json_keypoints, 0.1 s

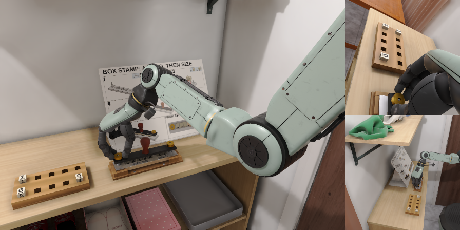R 480 409 68, -1 -2 -100, 9 100 -2, 18, tips 19 37 148, 30 75 149, 8 73 149, -13 52 68. Camera -139 291 508, 89 -6 -45, -6 -100 3
{"arm": {"points": [481.4, 411.7, 187.5, 478.5, 390.1, 68.0, 481.8, 428.0, 67.2], "thumb": [19.2, 36.8, 148.4], "index": [30.4, 75.3, 149.2], "middle": [8.2, 72.7, 149.2], "ring": [-13.4, 51.8, 67.6]}}

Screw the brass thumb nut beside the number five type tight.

{"arm": {"points": [481.3, 410.9, 187.5, 476.2, 398.6, 67.7, 484.6, 419.9, 67.3], "thumb": [21.2, 45.1, 146.4], "index": [30.0, 72.5, 148.5], "middle": [7.8, 70.5, 148.1], "ring": [-13.4, 51.3, 67.6]}}
